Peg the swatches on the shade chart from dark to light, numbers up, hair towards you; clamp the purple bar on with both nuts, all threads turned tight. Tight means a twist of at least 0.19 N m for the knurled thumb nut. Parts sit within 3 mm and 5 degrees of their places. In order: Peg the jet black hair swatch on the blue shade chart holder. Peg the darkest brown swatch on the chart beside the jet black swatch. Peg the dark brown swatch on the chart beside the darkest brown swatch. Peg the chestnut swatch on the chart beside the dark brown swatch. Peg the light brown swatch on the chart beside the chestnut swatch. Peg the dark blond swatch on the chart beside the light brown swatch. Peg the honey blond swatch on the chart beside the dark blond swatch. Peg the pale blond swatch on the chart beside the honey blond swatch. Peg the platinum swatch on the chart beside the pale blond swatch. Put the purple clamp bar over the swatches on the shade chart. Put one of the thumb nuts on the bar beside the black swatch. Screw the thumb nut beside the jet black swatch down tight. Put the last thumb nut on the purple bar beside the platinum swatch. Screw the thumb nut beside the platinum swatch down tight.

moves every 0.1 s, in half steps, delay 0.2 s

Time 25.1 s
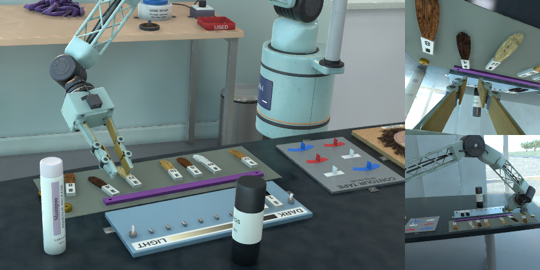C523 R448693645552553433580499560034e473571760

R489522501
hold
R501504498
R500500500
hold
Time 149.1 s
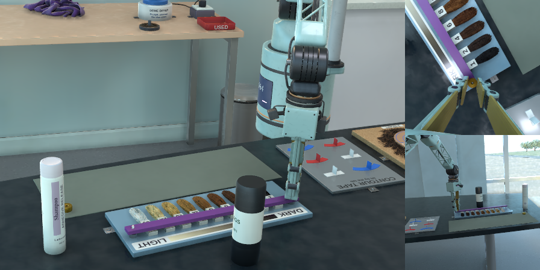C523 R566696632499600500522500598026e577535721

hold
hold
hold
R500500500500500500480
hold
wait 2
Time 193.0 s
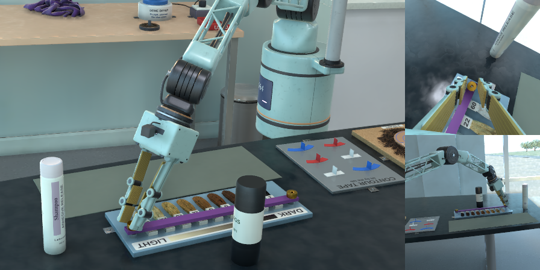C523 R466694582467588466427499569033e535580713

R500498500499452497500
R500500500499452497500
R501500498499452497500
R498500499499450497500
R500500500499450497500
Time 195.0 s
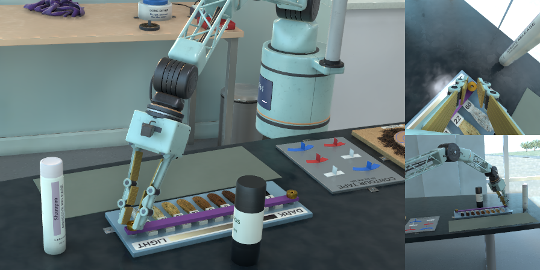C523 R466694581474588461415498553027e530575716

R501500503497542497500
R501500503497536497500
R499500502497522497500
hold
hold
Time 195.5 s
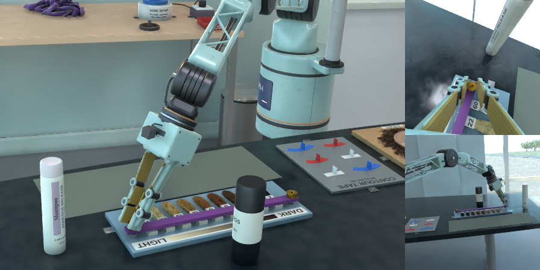C523 R466694582462588473440499580027e537584711

R500500500499500497510
R500500500501496498506
R500498500500484500500
R500498500500472500500
R499496502498460499500
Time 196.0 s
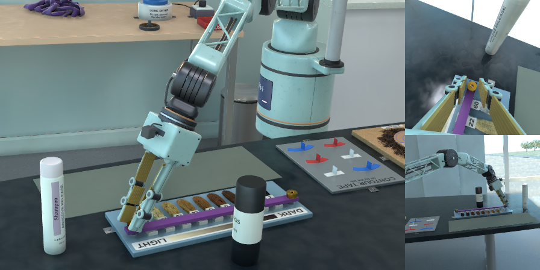C523 R466694582463588472439500579033e537585711

R500500500499454497500
R500498500501450498500
R501498498501452498500
R500500500499452497500
R501500498499452497500
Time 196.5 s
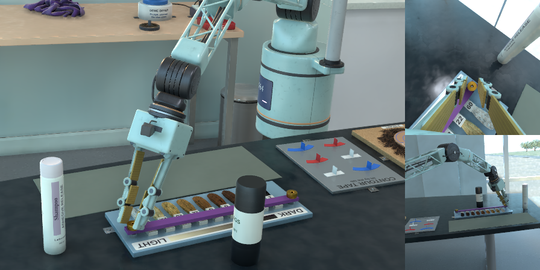C523 R466694582475588460414498551033e531576716

R500500500499452496500
R503502499499450496500
R500502500499452497500
R500502500499456497500
R503500499499468497489
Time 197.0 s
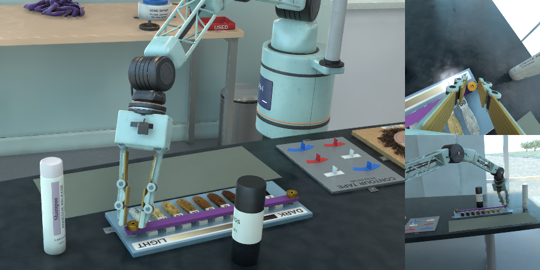C523 R466694582494589454400499510033e522578719

R500500500499482497500
R500500500499500497500
R500500500499518497500
R503502499500534500500
R503500499500544500500
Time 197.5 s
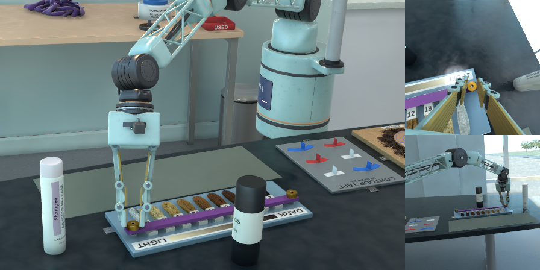C523 R466694582503588453400500493027e517584720

R500500500501548498500
R502500501501548496500
R501500503501546496500
R501500503499544496500
R501500503499546496500
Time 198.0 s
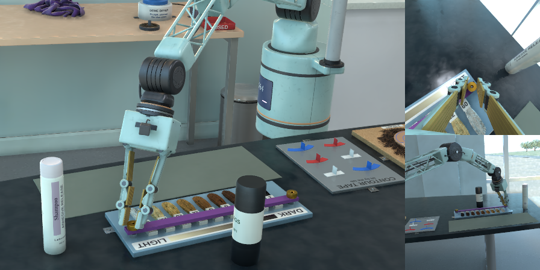C523 R466694581483588456406498534026e525575718

R501500503499548496500
R501500503499550496500
R501500503497546497500
R501500503497540497500
R501500503497528497510
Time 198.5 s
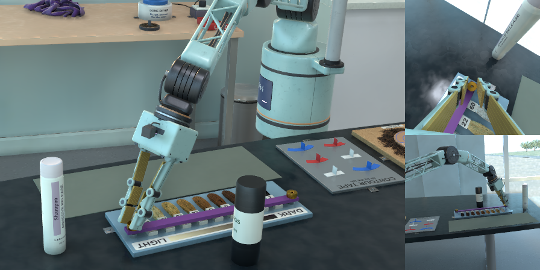C523 R466694581466588468429498570026e534580713

R501500503496512499507
R499500502496494499500
R500498500499478497500
R498498499499464497500
R500498500499456497500
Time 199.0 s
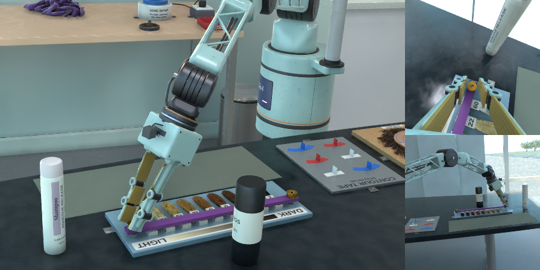C523 R466694582463588471438499578034e537584711

R500498500499452497500
R501500498499450497500
R500500500499452497500
R500500500499452497500
R500500500501452498500
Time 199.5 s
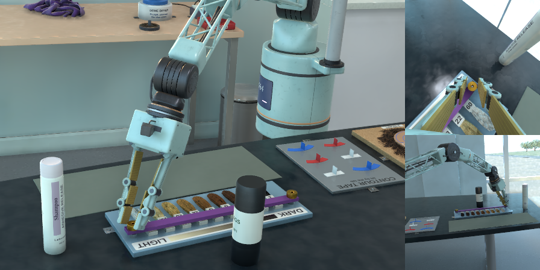C523 R466694581475588460414499551034e530575716

R500500500501450498500
R503502499499450496500
R500502500499454496500
R501502498499460497488
R503500499499476497500
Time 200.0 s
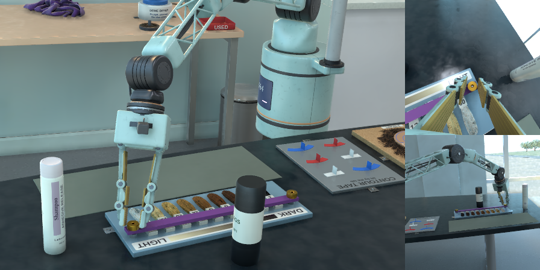C523 R466694582496589454400499506034e521578720

R500502500
R498500499499510497500
R500500500498526499500
R500500500500538500500
R501500498501546498500
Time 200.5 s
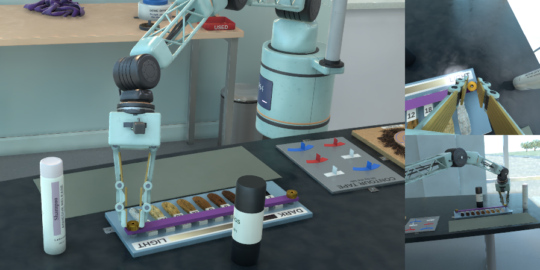C523 R466694581502588453400500496026e517584720

R501500498501550498500
R503500499499548497500
R500500500497544495500
R500500500497544495500
R500500500497546495500
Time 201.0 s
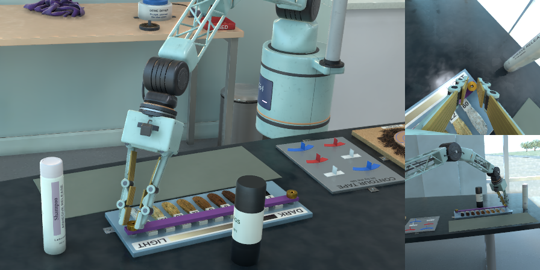C523 R466694581480588457407497538026e527575718

R500500500497548495500
R500500500497548495500
R499500502497544497500
R499500502496536499500
R499500502496522499500
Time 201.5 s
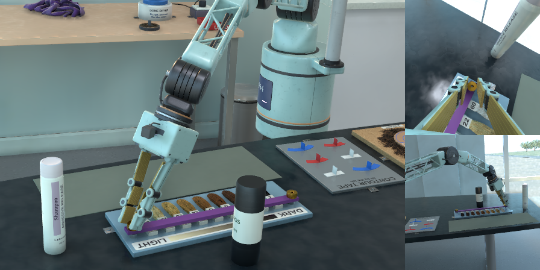C523 R466694581465589470431498573026e535581713

hold
hold
R499500502498502499510
R499500502498502499506
hold
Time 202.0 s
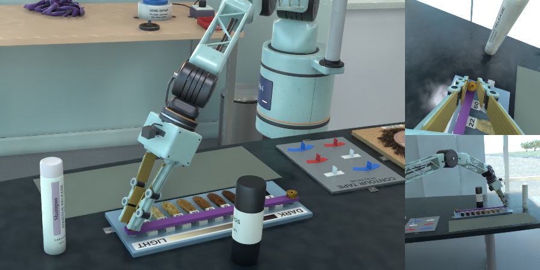C523 R466694582462588473441499581026e537585711

hold
hold
hold
R501498498501484498500
R501498498501468498500
R497496501500458500500
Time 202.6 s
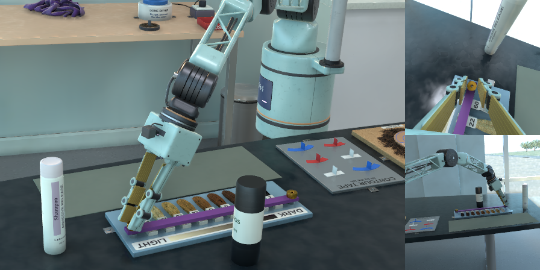C523 R466694582462588472442500581033e537584711

R500500500500452500500
R503500499501450498500
R500498500499450497500
R500500500499452497500
R500500500499452497500
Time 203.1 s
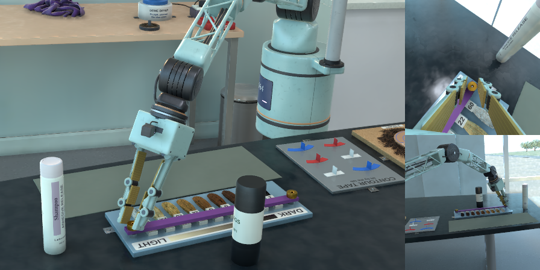C523 R466694581473588461416499555033e531576715

R500500500499450496500
R500502500499450496500
R500502500499452497500
R502504501499458497500
R500500500499468497488
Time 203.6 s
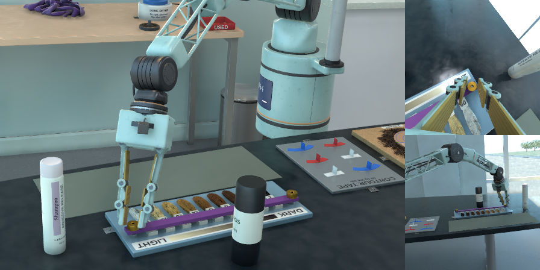C523 R466694581493588454401499514033e522578719

R500502500499482497500
R501502498499500497500
R501498498498518499500
R501500498500534500500
R501500498500544500500
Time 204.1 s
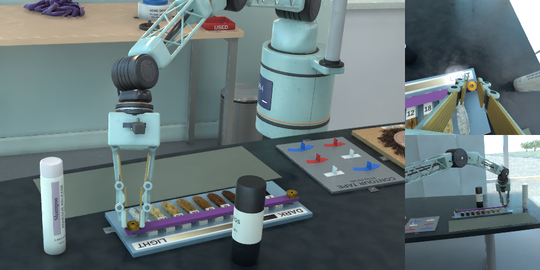C523 R466694582504588453400500492027e516585720

R501498498501548498500
R501498498501548498500
R501498498499548497500
R500498500497546497500
R500498500497546497500
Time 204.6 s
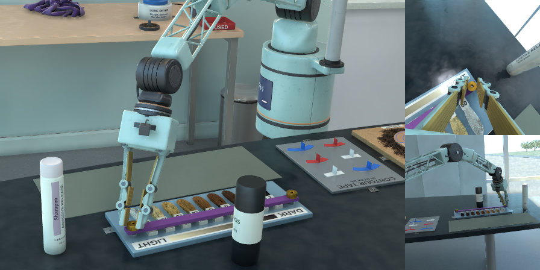C523 R466694581485589456404498529026e525576718

R500498500497546495500
R500500500497548495500
R500500500495546496500
R500500500495542496500
R499500502494528498510
